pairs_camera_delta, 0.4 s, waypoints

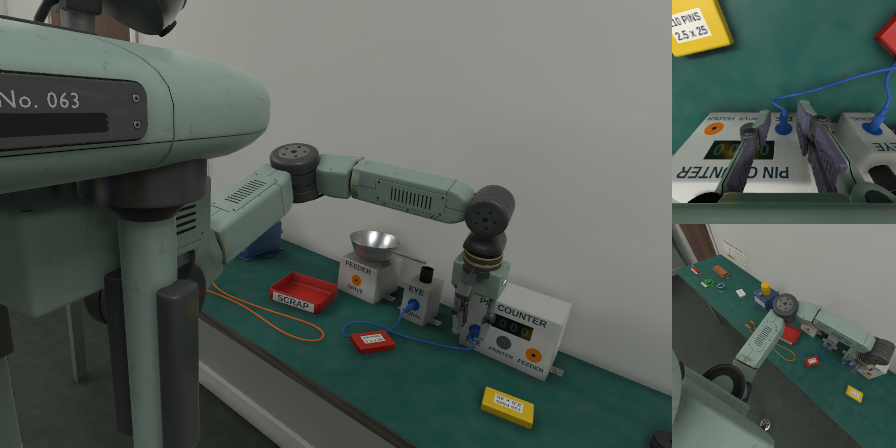R 260 194 786, 4 88 48, -79 -27 56, 34. Base. Camera 472, 11 -95 -31

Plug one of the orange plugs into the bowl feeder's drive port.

position x=-76 y=-42 z=-16 rotation rx=-0.4 ry=-9.5 rz=-2.1 | base forward=+0 left=+0 turn_left=+0.0
